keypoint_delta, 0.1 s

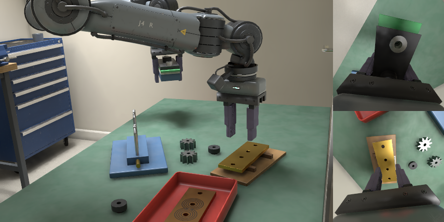R 149 297 783, 0 100 0, -82 0 57, 39. L -9 236 1138, 0 100 0, 99 0 10, 60. Base. Camera 1237, -2 29 96, 100 6 0

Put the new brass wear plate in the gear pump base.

R508503498522499482477499518 L500498500490500499510500501 B500500500
